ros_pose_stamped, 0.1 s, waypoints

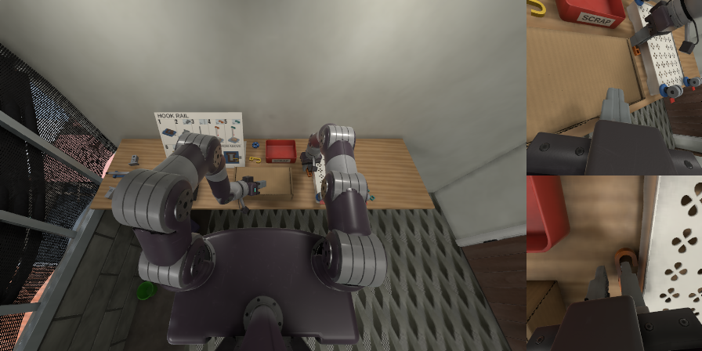R 559 -236 30, 0 1 -100, 16 -99 -1, 20. L 406 1 140, 48 -65 -59, -42 -76 49, 0. Base. Head 0 60. Camera 10 -1 906, 50 0 -87, 0 -100 0
right_pose: {position: {x: 0.5593, y: -0.2356, z: 0.0302}, orientation: {x: -0.997, y: -0.079, z: -0.001, w: 0.004}}
right_gripper: {position: 0.0200}
left_pose: {position: {x: 0.4057, y: 0.0013, z: 0.1400}, orientation: {x: 0.884, y: -0.120, z: 0.317, w: 0.322}}
left_gripper: {position: 0.0000}
base: {forward: 0.0000, left: 0.0000, turn_left: 0.000}
head: {pan: 0.001, tilt: 1.048}

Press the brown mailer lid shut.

right_pose: {position: {x: 0.5603, y: -0.2374, z: 0.0241}, orientation: {x: -0.997, y: -0.079, z: -0.002, w: 0.004}}
left_pose: {position: {x: 0.4057, y: 0.0013, z: 0.1396}, orientation: {x: 0.883, y: -0.121, z: 0.317, w: 0.325}}
base: {forward: -0.0004, left: 0.0008, turn_left: 0.000}
head: {pan: -0.002, tilt: 1.046}
